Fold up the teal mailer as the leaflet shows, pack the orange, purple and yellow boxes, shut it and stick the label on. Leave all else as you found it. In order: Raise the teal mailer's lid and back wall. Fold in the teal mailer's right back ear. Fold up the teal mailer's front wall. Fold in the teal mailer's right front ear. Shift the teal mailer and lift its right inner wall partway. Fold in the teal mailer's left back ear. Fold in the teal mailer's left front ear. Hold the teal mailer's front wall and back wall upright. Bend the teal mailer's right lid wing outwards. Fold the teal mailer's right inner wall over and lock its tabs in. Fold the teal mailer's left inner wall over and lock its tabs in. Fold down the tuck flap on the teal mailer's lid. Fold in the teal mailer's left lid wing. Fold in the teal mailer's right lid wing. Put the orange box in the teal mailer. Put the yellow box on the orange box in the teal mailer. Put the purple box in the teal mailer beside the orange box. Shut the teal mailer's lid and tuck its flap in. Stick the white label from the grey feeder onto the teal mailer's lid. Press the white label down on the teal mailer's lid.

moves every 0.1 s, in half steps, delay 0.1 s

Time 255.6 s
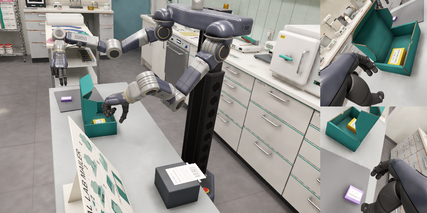C527 R384635570501600500525500403064t515507624i524586625m507587626r490540566l479539559e441603623 L465631477484599507589517458044t515482624i524424625m506423625r490459566l478461560e525625516

R504566502501494502500t500508500i500497500m500496499r500500499l500500499
R504578499498494501500t500503500i500499500m500499500r499500500l499500500
R503570497498496501500t500507500i500496500m500496500r500500499l500500499
R503558500500496500500t500498500i500499500m500499500r500500501l500500501
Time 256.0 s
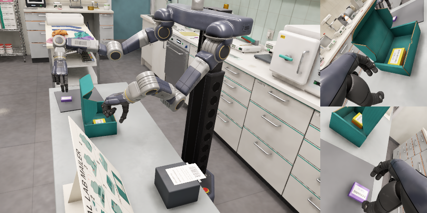C527 R384646570500600500528500404057t515512624i524584625m506584625r490540565l479539559e443606623 L465631477484599507589517458044t515482624i524424625m506423625r490459566l478461560e525625516

R503546500
R503538500i500501500
R504532502
R504516502
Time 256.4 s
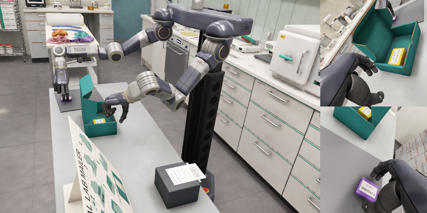C527 R384658570500600500529500404057t515511624i524583625m506583625r490540566l478539560e443607621 L465631477484599507589517458044t515482624i524424625m506423625r490459566l478461560e525625516

hold
R504498499
hold
hold
